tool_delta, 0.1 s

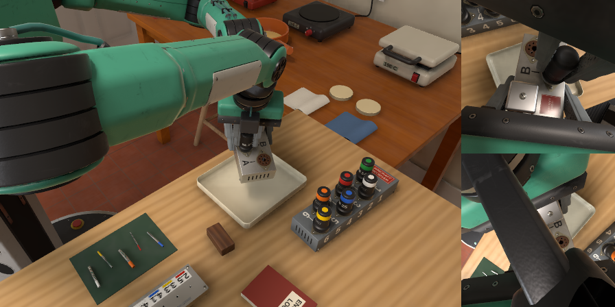R 25 497 564, -5 97 22, 100 6 -5, 25. L 34 535 599, 9 90 -42, -98 0 -20, 70. Camera 650, -1 69 72, 100 1 0

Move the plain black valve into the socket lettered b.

R501500502499500500475 L501501498499500500490
